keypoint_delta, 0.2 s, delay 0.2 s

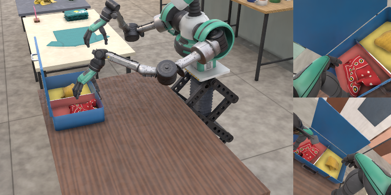R -284 663 1758, -1 100 1, -94 0 -33, 84, tips 15 -3 124, 21 96 125, 4 96 125, -12 97 121, -28 97 106. L -318 831 1515, 7 100 3, 94 -7 33, 96, tips 15 9 124, 21 -104 125, 4 -104 125, -13 -104 122, -28 -101 104. Base. Camera 960, -1 50 87, 100 2 0

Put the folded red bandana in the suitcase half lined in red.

R500500500496500498504500501t500500500m500500500l500500500 L496499511478507457505494503t500490500i500510500m500511500r500511500l500507503 B500500500
